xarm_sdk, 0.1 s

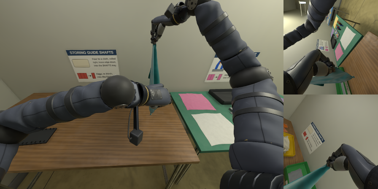R 632 -302 1340, 49 2 -87, 81 35 47, 0, tips 14 40 125, 21 49 125, 4 50 126, -12 47 122, -28 49 109. L 387 -206 1130, 57 -29 -77, 26 95 -17, 0, tips 16 -39 126, 21 -52 126, 4 -51 127, -13 -48 122, -28 -49 110. Base. Head -22 34. Camera 133 -33 1384, 77 -31 -56, -37 -93 0
right.set_servo_cartesian([632.4, -301.8, 1339.7, 151.9, 8.9, 108.8])
right.set_gripper_position(0)
right.move_thumb(13.8, 40.4, 125.5)
right.move_index(20.5, 49.2, 125.2)
right.move_middle(4.2, 49.6, 126.0)
right.move_ring(-12.1, 47.2, 121.7)
right.move_little(-27.9, 48.8, 109.3)
left.set_servo_cartesian([387.1, -206.2, 1130.2, -167.7, 38.0, 172.4])
left.set_gripper_position(0)
left.move_thumb(15.7, -38.9, 126.0)
left.move_index(21.1, -51.9, 126.1)
left.move_middle(4.0, -50.7, 126.7)
left.move_ring(-12.6, -47.5, 122.1)
left.move_little(-27.7, -49.1, 109.6)
base.move(0.0, 0.0, 0.0)
head.move(-22.0, 34.0)

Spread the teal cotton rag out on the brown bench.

right.set_servo_cartesian([638.5, -302.2, 1320.3, 154.0, 10.3, 115.1])
right.set_gripper_position(1)
right.move_thumb(16.8, 58.9, 119.0)
right.move_index(19.8, 40.3, 122.0)
right.move_middle(4.6, 43.9, 123.0)
right.move_ring(-12.1, 47.1, 121.7)
right.move_little(-27.8, 48.8, 109.3)
left.set_servo_cartesian([371.2, -199.8, 1144.1, -165.9, 31.4, 171.9])
left.move_thumb(16.6, -59.3, 119.0)
left.move_index(20.6, -40.9, 122.1)
left.move_middle(4.4, -44.6, 123.5)
left.move_ring(-12.5, -48.0, 121.8)
left.move_little(-27.7, -49.9, 109.7)
